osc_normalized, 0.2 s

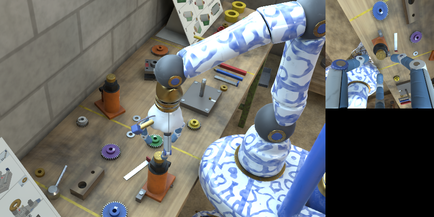R 309 207 215, 1 -1 -100, 58 -82 2, 58, tips 0 -37 146, 32 19 146, -32 19 146. Base. Camera 66 810 962, 28 -67 -69, -89 -45 7

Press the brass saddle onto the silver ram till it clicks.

[-0.063, 0.000, 0.184, 0.000, 0.000, 0.000, 0.17, 0.000, 0.000, 0.000, 0.000, 0.000, 0.000, 0.000, 0.000, 0.000, 0.000, 0.000, 0.000]
